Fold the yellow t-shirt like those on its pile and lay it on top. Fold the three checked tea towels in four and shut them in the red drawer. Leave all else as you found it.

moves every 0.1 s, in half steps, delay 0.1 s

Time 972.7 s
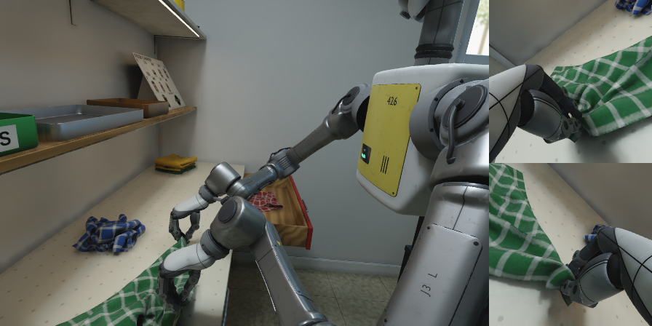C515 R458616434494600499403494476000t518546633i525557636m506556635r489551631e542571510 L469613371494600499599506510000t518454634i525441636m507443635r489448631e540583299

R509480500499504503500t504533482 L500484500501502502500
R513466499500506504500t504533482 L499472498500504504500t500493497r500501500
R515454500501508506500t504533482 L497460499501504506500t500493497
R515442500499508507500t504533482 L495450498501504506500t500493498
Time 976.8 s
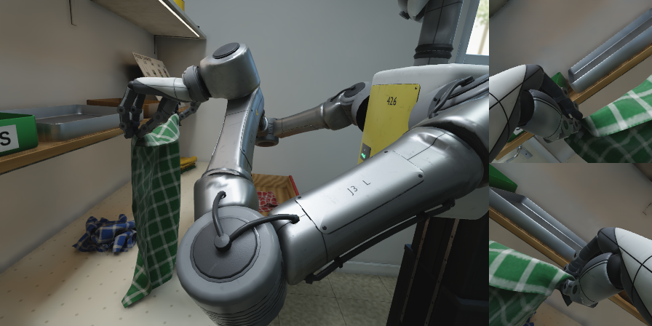C515 R449525450453588501412453502000t518546633i525557636m506556635r489551631e523541518 L445525383453588505588547493000t518455634i526443636m507444636r489449631e500546310

Rt504533482 Lt501491497 B487472501
Rt504533482 Lt501491497 B484466501
Rt504533482 Lt501491497 B481461500
Rt504533482 Lt501491497 B479457500
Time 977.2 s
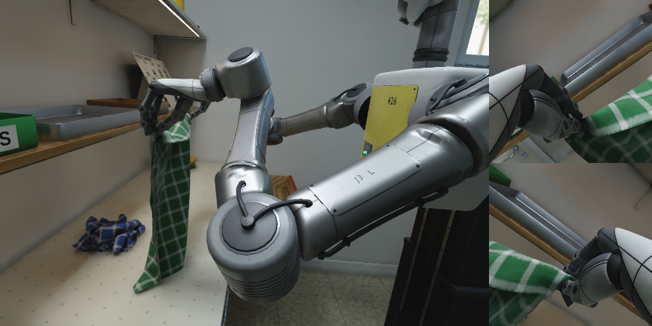C515 R455525461453588501412453502000t518546633i525557636m506556635r489551631e529541530 L452525395453588505588548493000t518455634i526443636m507444636r489449631e507546322

Rt504533482 Lt501491497 B477452501
Rt504533482 Lt501491497 B475448501
Rt504533482 Lt501491497 B474444500
Rt504533482 Lt501491497 B472441500
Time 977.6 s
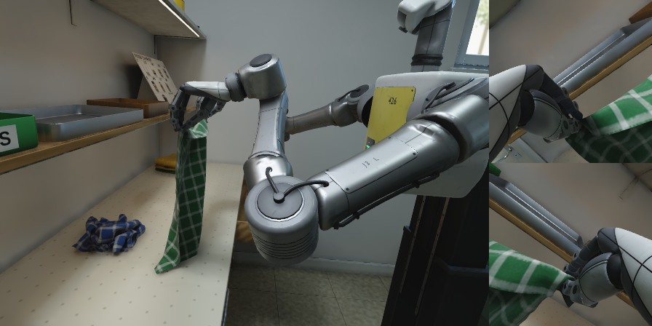C515 R466525481453588501412453502000t518546633i525557636m506556635r489551631e540541549 L463525415453588504588547493000t518455634i526443636m507444636r489449631e518546342

Rt504533482 Lt501491497 B471439501
Rt504533482 Lt501491497 B470437501
Rt504533482 Lt501491497 B469435501
Rt504533482 Lt501491497 B468434501
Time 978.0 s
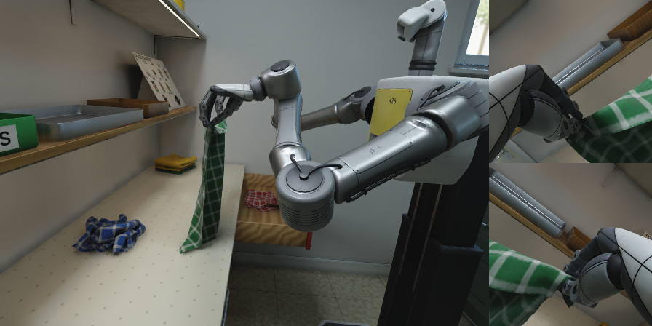C515 R480525507453588501412453502000t518546633i525557636m506556635r489551631e554541575 L476525441453588504588548493000t518455634i526443636m507444636r489449631e532546367

Rt504533482 Lt501491497 B469435500
Rt504533482 Lt501491497 B469435500
Rt504533482 Lt501491497 B469435501
Rt504533482 Lt501491497 B469436501
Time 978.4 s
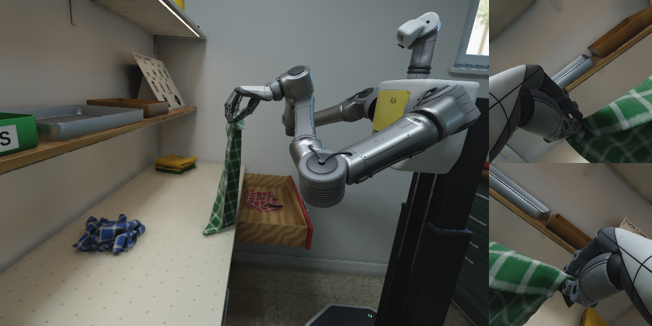C515 R495525535453588501412453501000t518546633i525557636m506556635r489551631e569541603 L492525468453588504588548493000t518455634i526443636m507444636r489449631e547546395

Rt504533482 Lt501491497 B471438501
Rt504533482 Lt501491497 B472441501
Rt504533482 Lt501491497 B473444500
Rt504533482 Lt501491497 B475447500
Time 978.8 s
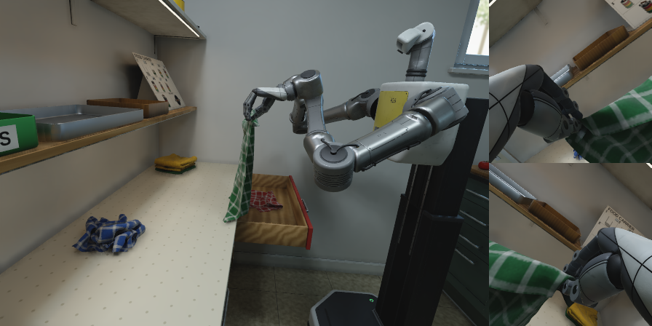C515 R509525561453588500412453501000t518546633i525557636m506556635r489551631e582541629 L506525495453588504588548493000t518455634i526443636m507444636r489449631e561546421

Rt504533482 Lt501491497 B477451501
Rt504533482 Lt501491497 B479456501
Rt504533482 Lt501491497 B481460500
Rt504533482 Lt501491497 B483465500
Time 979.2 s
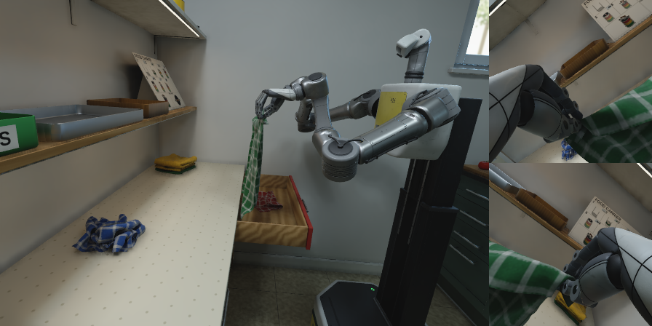C515 R520525582453588500412453501000t518546633i525557636m506556635r489551631e593541650 L517525516453588504588548493000t518455634i526443636m507444636r489449631e573546442

Rt504533482 Lt501491497 B486470500
Rt504533482 Lt501491497 B488476500
Rt504533482 Lt501491497 B491482501
Rt504533482 Lt501491497 B494488500
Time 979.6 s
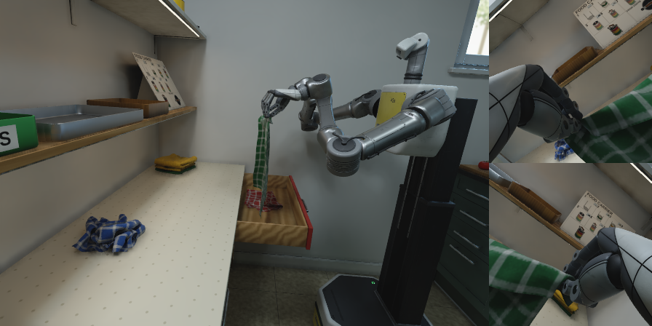C515 R527525595453588500412453501000t518546633i525557636m506556635r489551631e600541663 L524525529453588504588548493000t518455634i526443636m507444636r489449631e580546455

Rt504533482 Lt501491497 B497494500
Rt504533482 Lt501491497
Rt504533482 Lt501491497
Rt504533482 Lt501491497
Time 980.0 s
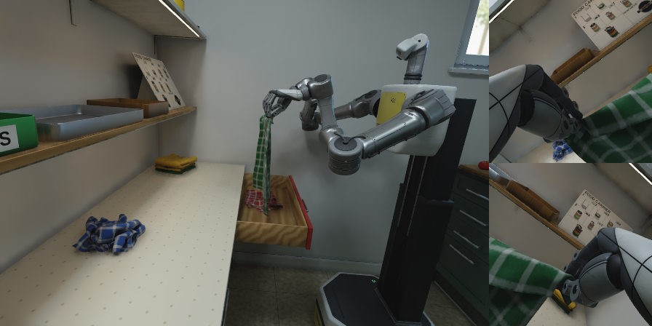C515 R528525598453588500412453501000t518546633i525557636m506556635r489551631e602541666 L526525531453588504588548493000t518455634i526443636m507444636r489449631e582546458

Rt504533482 Lt501491497
Rt504533482 Lt501491497
Rt504533482 Lt501491497
Rt504533482 Lt501491497
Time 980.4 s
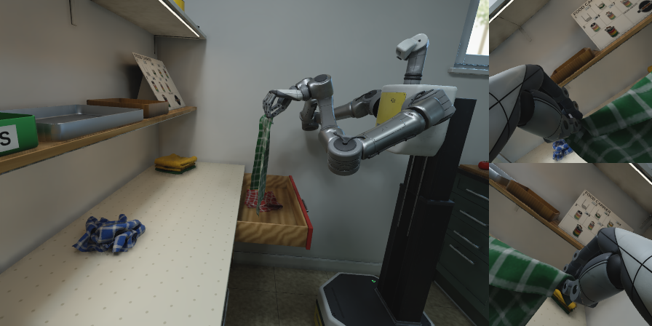C515 R528525598453588500412453501000t518546633i525557636m506556635r489551631e602541666 L526525531453588504588548493000t518455634i526443636m507444636r489449631e581546458

Rt504533482 Lt501491497
Rt504533482 Lt501491497
Rt504533482 Lt501491497
Rt504533482 Lt501491497
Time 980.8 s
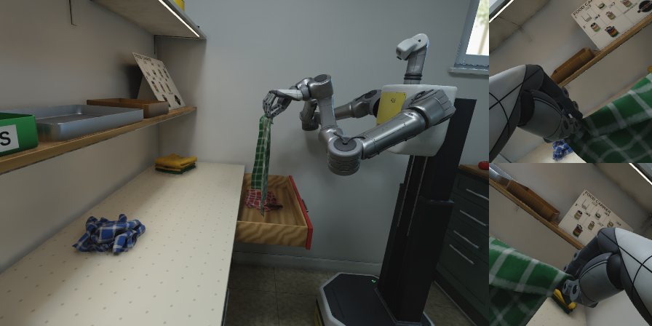C515 R528525597453588500412453501000t518546633i525557636m506556635r489551631e602541666 L526525531453588504588547493000t518455634i526443636m507444636r489449631e581546458

Rt504533482 Lt501491497
Rt504533482 Lt501491497
Rt504533482 Lt501491497
Rt504533482 Lt501491497
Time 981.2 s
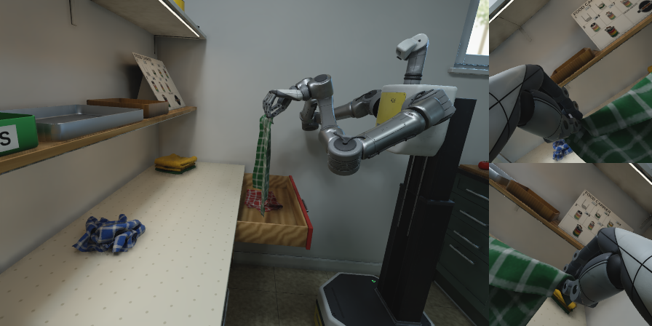C515 R528525597453588500412453501000t518546633i525557636m506556635r489551631e602541666 L526525531453588504588548493000t518455634i526443636m507444636r489449631e581546458

Rt504533482 Lt501491497
Rt504533482 Lt501491497
Rt504533482 Lt501491497
Rt504533482 Lt501491497
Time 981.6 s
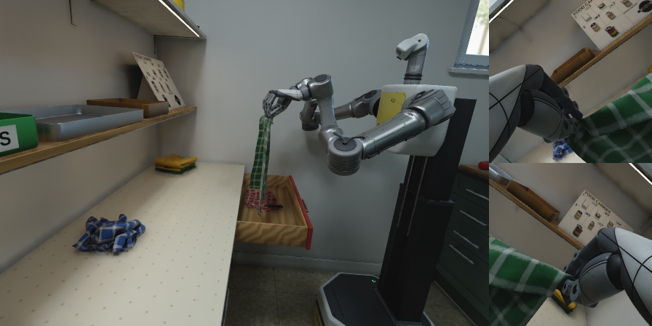C515 R528525597453588500412453501000t518546633i525557636m506556635r489551631e602541666 L526525531453588504588548493000t518455634i526443636m507444636r489449631e581546458

Rt504533482 Lt501491497
Rt504533482 Lt501491497
Rt504533482 Lt501491497
Rt504533482 Lt501491497
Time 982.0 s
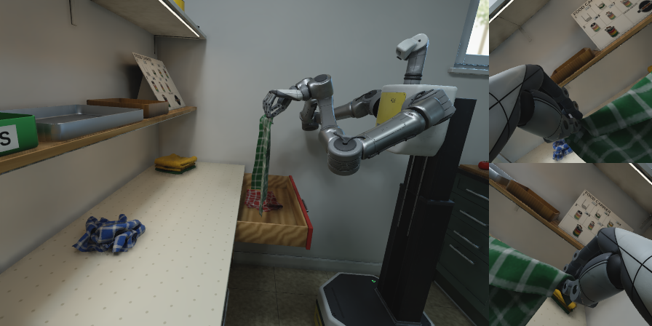C515 R528525597453588500412453501000t518546633i525557636m506556635r489551631e602541666 L526525531453588504588548493000t518455634i526443636m507444636r489449631e581546458

Rt504533482 Lt501491497
Rt504533482 Lt501491497
Rt504533482 Lt501491497
Rt504533482 Lt501491497
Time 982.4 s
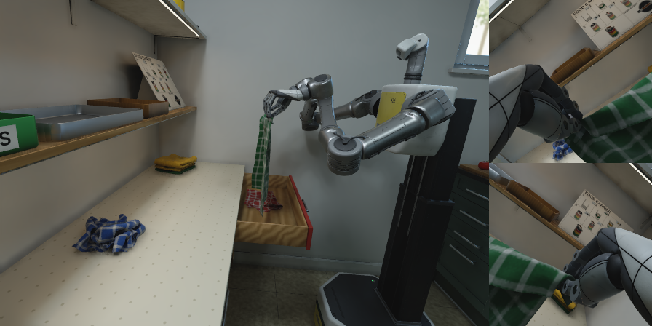C515 R528525597453588500412453501000t518546633i525557636m506556635r489551631e602541666 L526525531453588504588548493000t518455634i526443636m507444636r489449631e581546458

Rt504533482 Lt501491497
Rt504533482 Lt501491497
Rt504533482 Lt501491497
Rt504533482 Lt501491497
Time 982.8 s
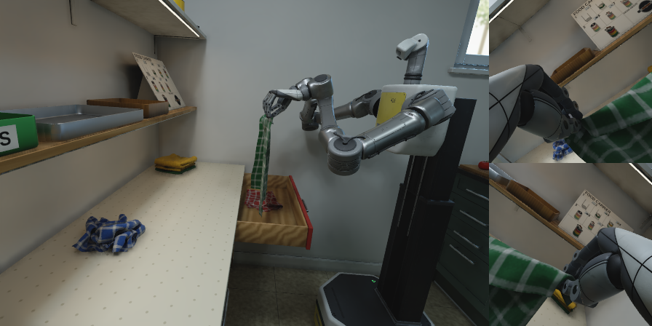C515 R528525597453588500412453501000t518546633i525557636m506556635r489551631e602541666 L526525531453588504588548493000t518455634i526443636m507444636r489449631e581546458

Rt504533482 Lt501491497
Rt504533482 Lt501491497
Rt504533482 Lt501491497
Rt504533482 Lt501491497
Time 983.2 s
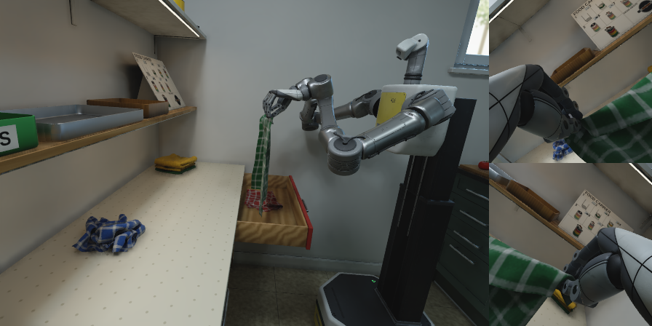C515 R528525597453588500412453501000t518546633i525557636m506556635r489551631e602541666 L526525531453588504588548493000t518455634i526443636m507444636r489449631e581546458

Rt504533482 Lt501491497
Rt504533482 Lt501491497
Rt504533482 Lt501491497
Rt504533482 Lt501491497
R498498495500502500500t504533482 L498498495t501491497
R491498489500504500500t504533482 L491498489t501491497
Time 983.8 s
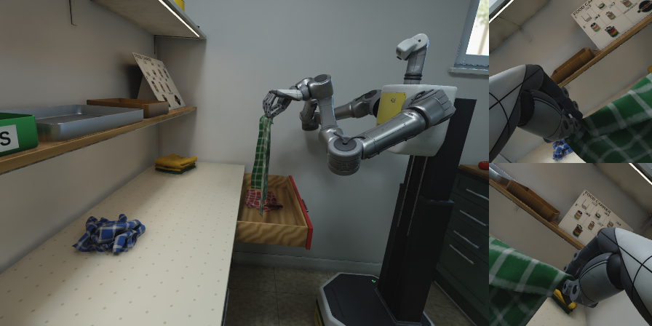C515 R528525597453588500412453501000t518546633i525557636m506556635r489551631e602541666 L526525531453588504588548493000t518455634i526443636m507444636r489449631e581546458

R483500481500506500500t504533482 L482500480500498500500t501491497
R477500478500508500500t504533482 L477502473t501491497
R471500474500508500500t504533482 L471502469499498498500t501491497
R470498472500510500500t504533482 L468500468t501491497
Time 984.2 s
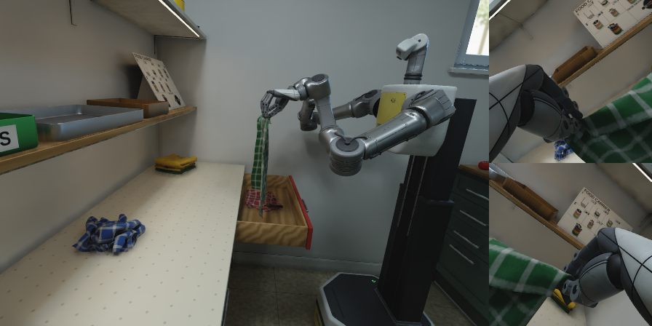C515 R524525594454589502412453505000t518546633i525557636m506556635r489551631e598541661 L522525528453588503588547494000t518455634i526443636m507444636r489449631e582546455

R470500472500510500500t504533482 L468500468502498499500t501491497
R468500473500510500500t504533482 L470500468500498500500t501491497
R471500476500510500500t504533482 L471500469500498500500t501491497
R477500478500508500500t504533482 L475500474500498500500t501491497
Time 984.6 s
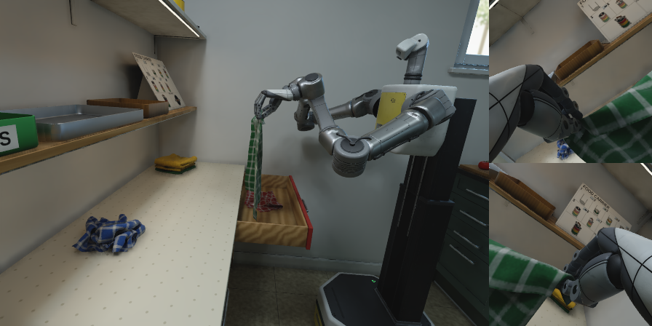C515 R517526589454589506412454511000t518546633i525557636m506556635r489551631e591540652 L514526521454589502589546495000t518455634i526443636m507444636r489449631e584545451

R482498484500506500500t504533482 L483500481500498500500t501491497
R488498488t504533482 L490498487t501491497
R495500494500502500500t504533482 L495498494t501491497
Rt504533482 Lt501491497
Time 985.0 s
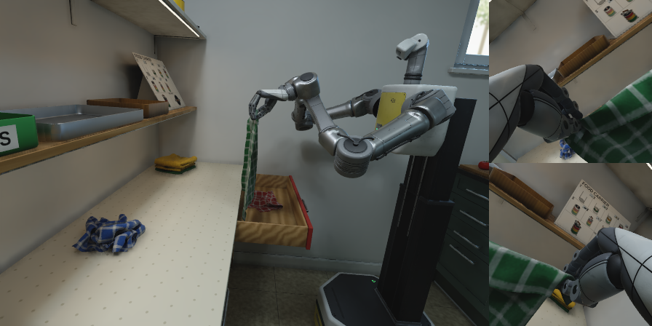C515 R512526585455589508412455515000t518546633i525557636m506556635r489551631e587539646 L509526516455589502589545496000t518455634i526443636m507444636r489449631e585544449

Rt504533482 Lt501491497
Rt504533482 Lt501491497
Rt504533482 Lt501491497
Rt504533482 Lt501491497
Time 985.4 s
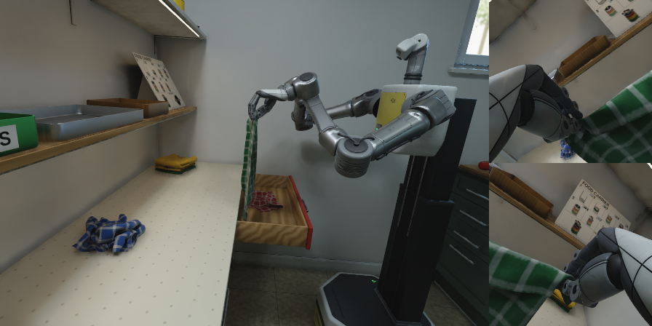C515 R512526585456589508412455516000t518546633i525557636m506556635r489551631e587539646 L509526516455589502589546496000t518455634i526443636m507444636r489449631e585544449

Rt504533482 Lt501491497
Rt504533482 Lt501491497
Rt504533482 Lt501491497
Rt504533482 Lt501491497
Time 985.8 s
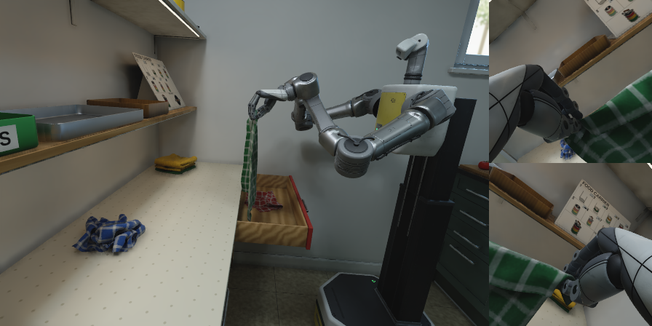C515 R512526585455589508412455516000t518546633i525557636m506556635r489551631e587539646 L509526516454589502589546496000t518455634i526443636m507444636r489449631e585544449

R503496501t504533482 Lt501491497
R503496503t504533482 Lt501491497
Rt504533482 Lt501491497
Rt504533482 Lt501491497
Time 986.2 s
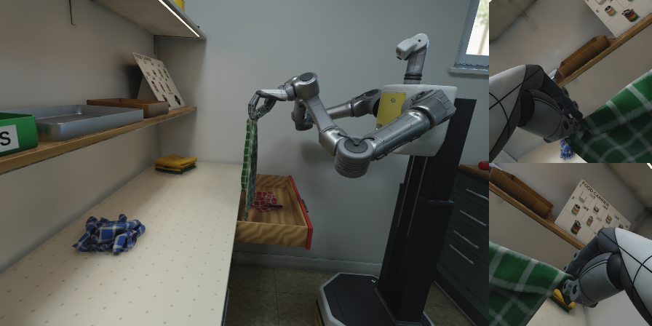C515 R512526585455589508412455516000t518546633i525557636m506556635r489551631e587539646 L509526516454589502589546496000t518455634i526443636m507444636r489449631e585544449

Rt504533482 Lt501491497
Rt504533482 Lt501491497
Rt504533482 Lt501491497
Rt504533482 Lt501491497
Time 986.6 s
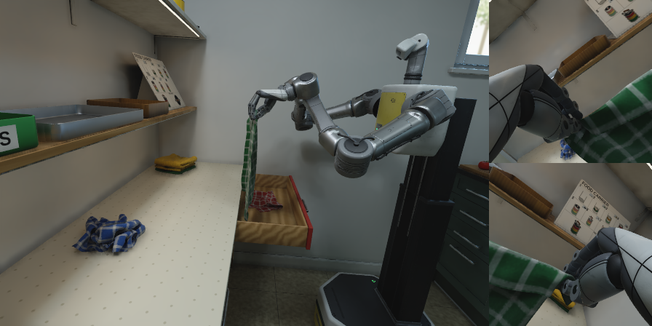C515 R512526585455589508412455516000t518546633i525557636m506556635r489551631e587539646 L509526516454589502589546496000t518455634i526443636m507444636r489449631e585544449

Rt504533482 Lt501491497
R508498503t504533482 L507496506t501491497
R513498509t504533482 L513498509t501491497
R519500518t504533482e511502519 L521498517t501491497
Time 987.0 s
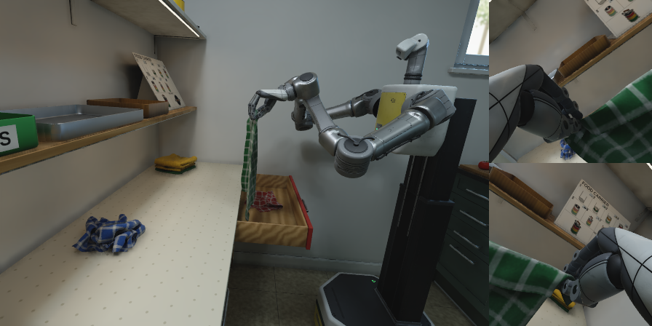C515 R512526585455589508412455516000t518546633i525557636m506556635r489551631e587539646 L509526516454589502589546496000t518455634i526443636m507444636r489449631e585544449

R524502524500498500500t504533482e517502527 L526500523t501491497
R528502529t504533482e521506532 L527500531t501491497
R529502531500498500500t504533482 L529502535t501491497
R526504532500498500500t504533482 L527504534t501491497e489500525
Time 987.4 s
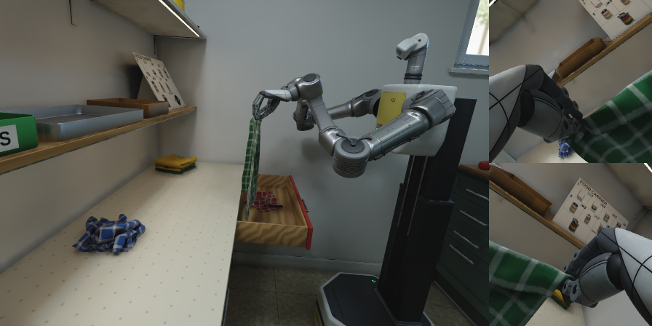C515 R517527590455589507412455515000t518546633i525557636m506556635r489551631e591540652 L514527521454589502589546496000t518455634i526443636m507444636r489449631e584545452

R522506534500498500500t504533482 L522506534t501491497e489498525
R516506535t504533482 L518506534499498498500t501491497
R511506534500498500500t504533482 L512506536t501491497
R509508535t504533482 L508506536t501491497
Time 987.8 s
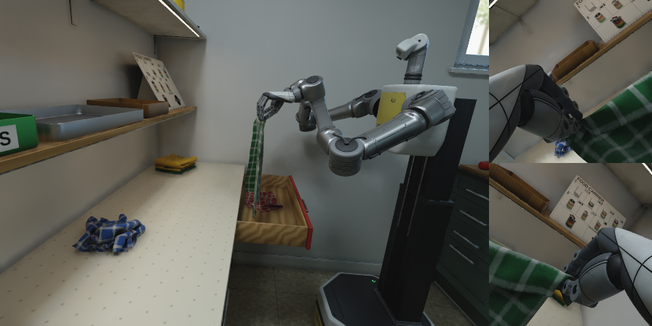C515 R521528597455589507412454514000t518546633i525557636m506556635r489551631e597542659 L518528529455589501589545497000t518455634i526443636m507444636r489449631e582546457

R508508536t504533482 L506506537t501491497
R505508535t504533482 L506510537t501491497
R503510536t504533482 L505512535t501491497
R502512534t504533482 L504512533t501491497
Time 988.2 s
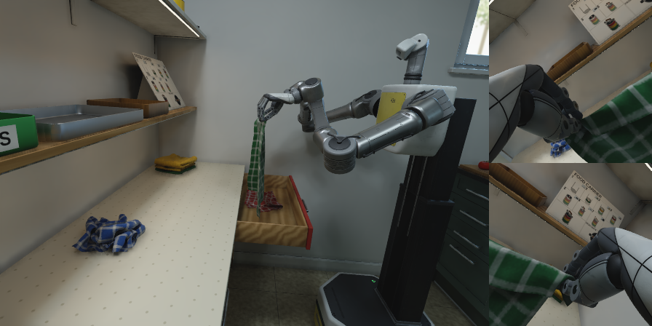C515 R522530605455589506412455513000t518546633i525557636m506556635r489551631e603543665 L519530537455589501589545497000t518455634i526443636m507444636r489449631e580547465

R503512531t504533482e528500527 L503512530t501491497
R504508524t504533482 L503510525t501491497
R503506516t504533482 L503506516t501491497
R503502507t504533482 L503502507t501491497
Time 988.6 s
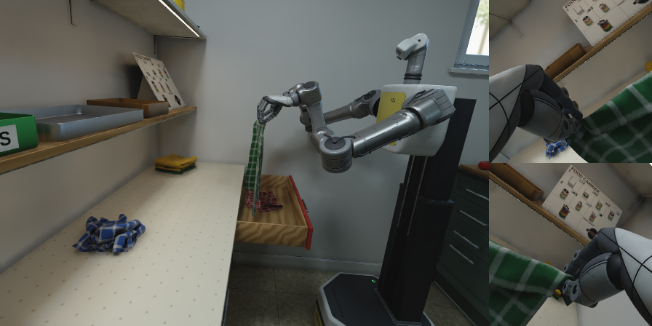C515 R522533612455589506412455513000t518546633i525557636m506556635r489551631e609544671 L519533544455589501589545497000t518455634i526443636m507444636r489449631e579548470

R503498501t504533482 L503500501t501491497
Rt504533482 Lt501491497
Rt504533482 Lt501491497
Rt504533482 Lt501491497
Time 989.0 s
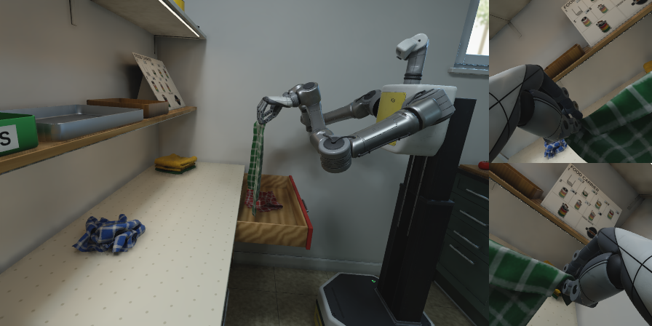C515 R522534614455589506412455513000t518546633i525557636m506556635r489551631e610544672 L519534545455589501589545497000t518455634i526443636m507444636r489449631e579548471

Rt504533482 Lt501491497
Rt504533482 Lt501491497
Rt504533482 Lt501491497
Rt504533482 Lt501491497
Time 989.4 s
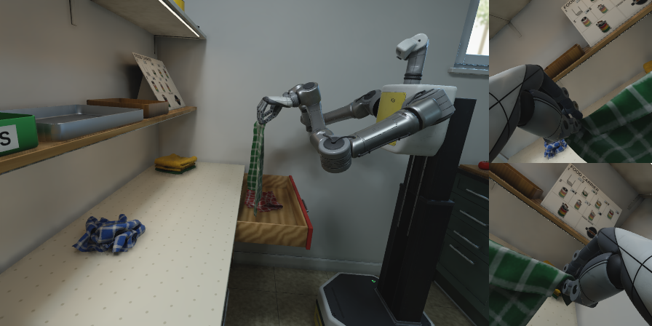C515 R522534614455589506412455513000t518546633i525557636m506556635r489551631e610544672 L519534545455589501589545497000t518455634i526443636m507444636r489449631e579548471

Rt504533482 Lt501491497
Rt504533482 Lt501491497
R502498495t504533482 L502498495t501491497
Rt504533482 Lt501491497
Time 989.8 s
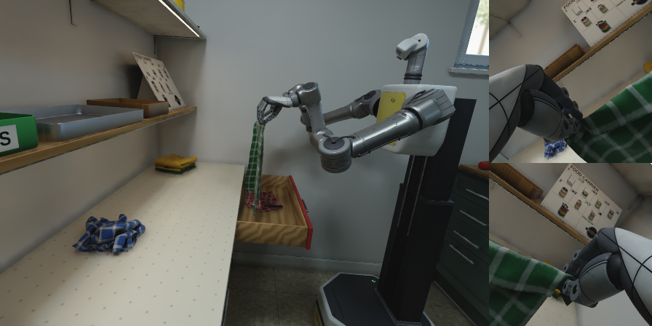C515 R522534614455589506412455513000t518546633i525557636m506556635r489551631e610544672 L519534545455589501589545497000t518455634i526443636m507444636r489449631e579548471

Rt504533482 Lt501491497
Rt504533482 Lt501491497
Rt504533482 Lt501491497
Rt504533482 Lt501491497
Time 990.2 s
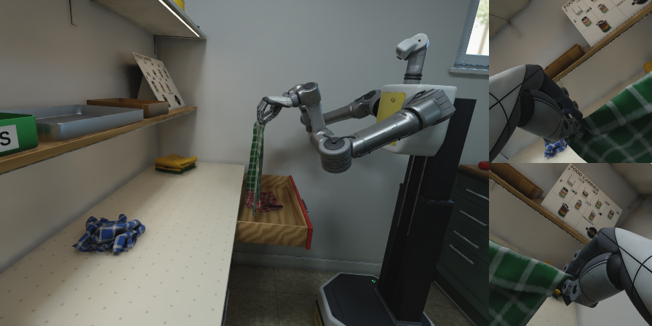C515 R522534613455589506412455513000t518546633i525557636m506556635r489551631e609544672 L519534545455589501589545497000t518455634i526443636m507444636r489449631e579548471

Rt504533482 L501498497t501491497
R498500495t504533482 L498500495t501491497
R491502491t504533482 L491504491t501491497
R485504487t504533482 L485506487t501491497e502498481
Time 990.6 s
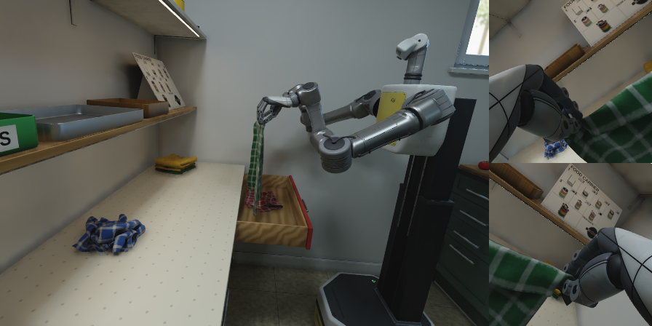C515 R522534613455589506412455513000t518546633i525557636m506556635r489551631e609544671 L519534545455589501589545497000t518455634i526443636m507444636r489449631e579548471

R480506485t504533482 L482506484501502502500t501491497
R478508481t504533482 L478508481t501491497
R478508481t504533482 L476510480t501491497
R476508480t504533482 L476508480t501491497
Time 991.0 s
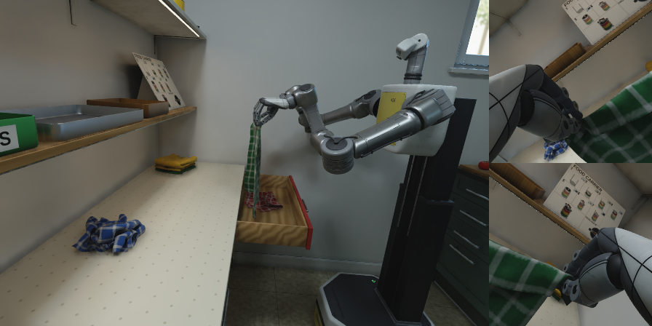C515 R517536610455589507412455513000t518546633i525557636m506556635r489551631e606545668 L514536542455589501589545496000t518455634i526443636m507444636r489449631e580548467

R476508480t504533482 L477508479t501491497
R477506479t504533482 L477508479t501491497
R478506481501500502500t504533482 L477508479t501491497
R477506479t504533482 L477506479t501491497
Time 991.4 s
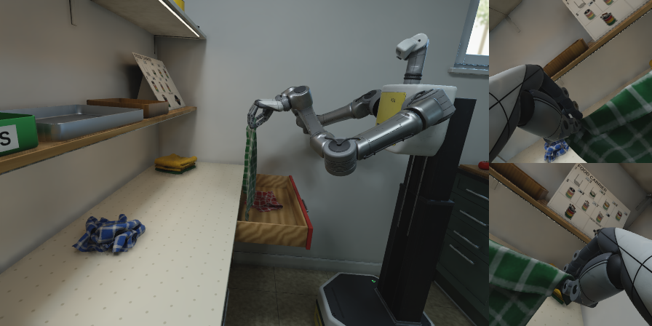C515 R511538606455589507412455513000t518546633i525557636m505556635r489551631e603546664 L509538538455589502589545496000t518455634i526443636m507444636r489449631e581548464

R479506479t504533482 L479506479t501491497
R482504480t504533482 L482506480t501491497
R484504483t504533482 L485504482t501491497
R488502488t504533482 L490502487t501491497
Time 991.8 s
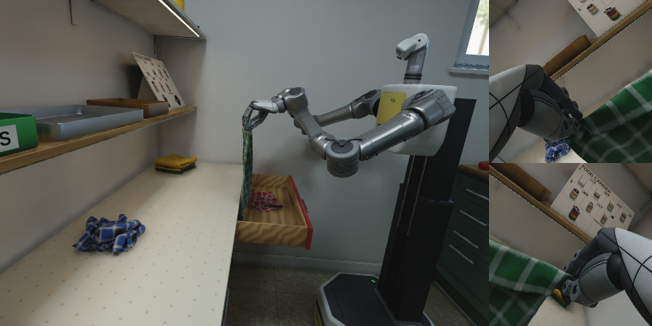C515 R506540602455589507412454513000t518546633i525557636m506556635r489551631e599546659 L503540534455589501589545496000t518455634i526443636m507444636r489449631e582549461

R494502492t504533482 L493500490t501491497
Rt504533482 Lt501491497
Rt504533482 L502498499t501491497
Rt504533482 Lt501491497
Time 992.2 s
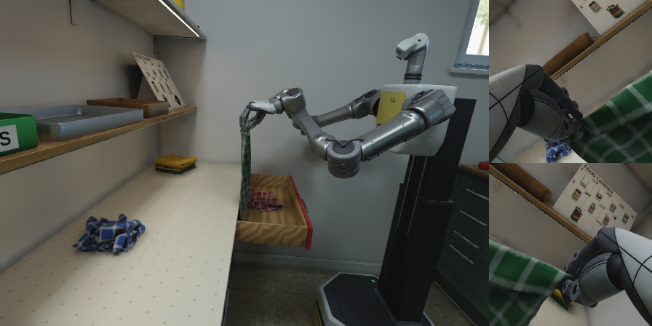C515 R504541600455589507412454513000t518546633i525557636m506556635r489551631e598547657 L501541532455589502589545496000t518455634i526443636m507444636r489449631e582549460

Rt504533482 Lt501491497
Rt504533482 Lt501491497
Rt504533482 L502498499t501491497
Rt504533482 Lt501491497
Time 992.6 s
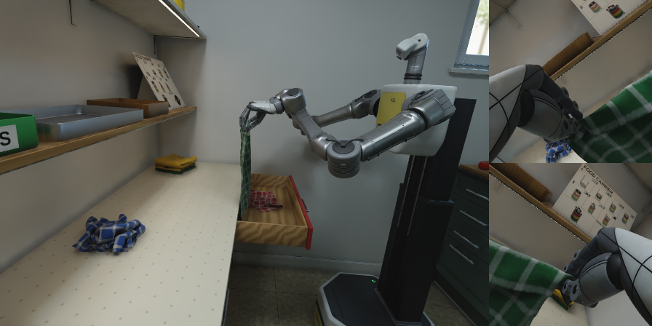C515 R504541600455589507412454513000t518546633i525557636m506556635r489551631e598547657 L501541532454589502589546496000t518455634i526443636m507444636r489449631e582549460

Rt504533482 Lt501491497
Rt504533482 Lt501491497
Rt504533482 Lt501491497
Rt504533482 L503498501t501491497
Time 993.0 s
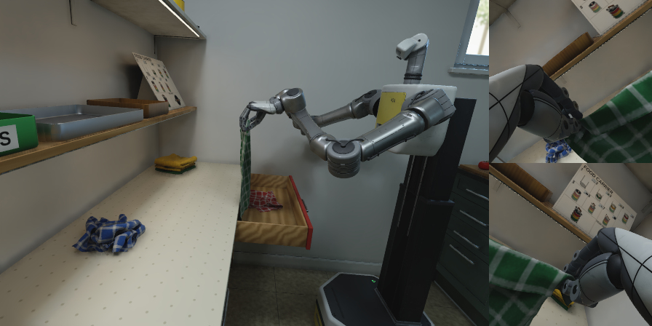C515 R504541600455589507412454513000t518546633i525557636m506556635r489551631e598547657 L501541532454589502589546496000t518455634i526443636m507444636r489449631e582549460

Rt504533482 Lt501491497
Rt504533482 Lt501491497
Rt504533482 Lt501491497
Rt504533482 Lt501491497
Rt504533482 Lt501491497
Rt504533482 Lt501491497 B501500500
Rt504533482 Lt501491497 B508501500
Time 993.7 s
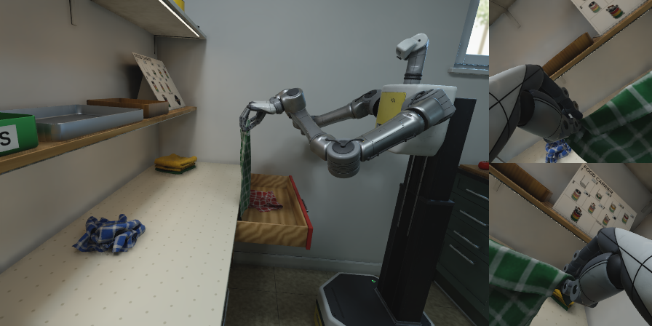C515 R504541600455589507412454513000t518546633i525557636m506556635r489551631e598547657 L501541532454589502589546496000t518455634i526443636m507444636r489449631e582549460

Rt504533482 Lt501491497 B519501500
Rt504533482 Lt501491497 B529502500
Rt504533482 Lt501491497 B537503500
Rt504533482 Lt501491497 B541503499
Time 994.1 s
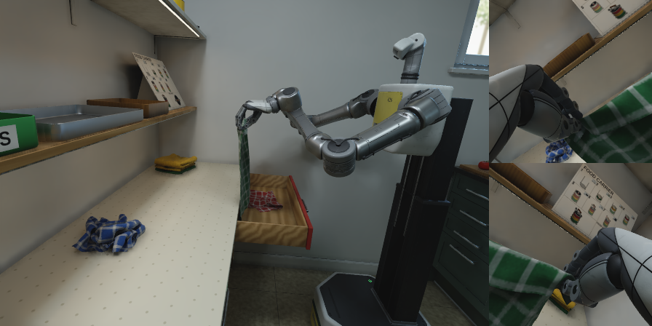C515 R498540600454589507412454513000t518546633i525557636m506556635r489551631e591547657 L495540532454589502589546496000t518455634i526443636m507444636r489449631e575549460

Rt504533482 Lt501491497 B540502500
Rt504533482 Lt501491497 B535502500
Rt504533482 Lt501491497 B527502500
Rt504533482 Lt501491497 B516502500
